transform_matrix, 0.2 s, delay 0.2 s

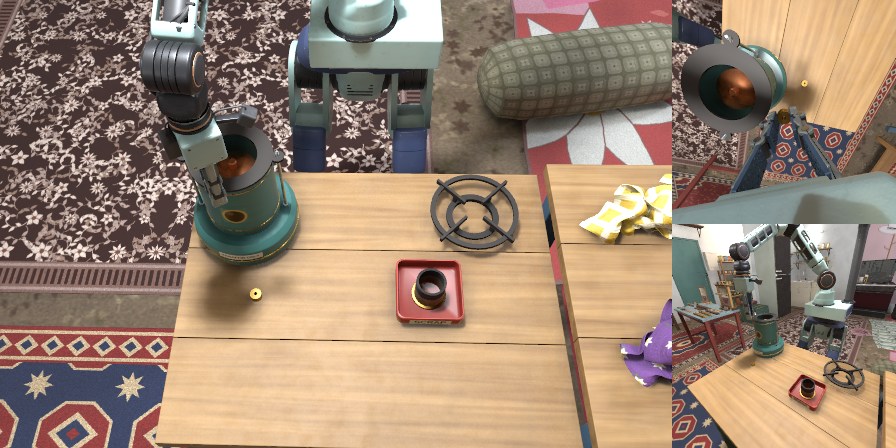R 467 -239 283, 0 -1 -100, 87 48 0, 20. Base. Camera 1042 11 1134, -51 -4 -86, -4 100 -3
matrix: -0.485 0.875 0.001 0.467 0.875 0.485 -0.006 -0.239 -0.005 -0.002 -1.000 0.283; gripper: 0.020
base: 0.000 0.000 0.000

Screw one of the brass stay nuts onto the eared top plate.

matrix: -0.774 0.633 -0.009 0.393 0.633 0.774 -0.006 -0.289 0.003 -0.010 -1.000 0.312; gripper: 0.000
